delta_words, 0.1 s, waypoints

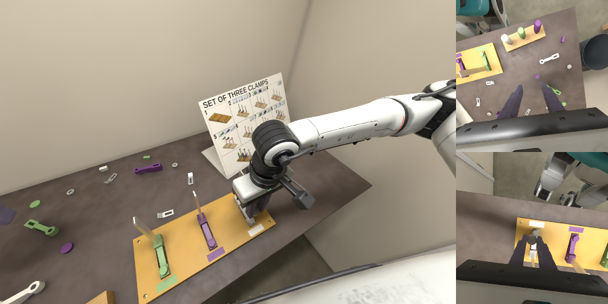R 76 435 193, 0 100 1, -89 1 -46, 26. L -421 276 101, 0 100 -1, -93 0 -37, 50. Base. Camera 1345, 0 72 70, 100 0 0

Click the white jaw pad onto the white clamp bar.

R left 6 down 14 near 10 tipaway 0 close 25 L right 1 down 1 away 1 tipaway 0 B500500500
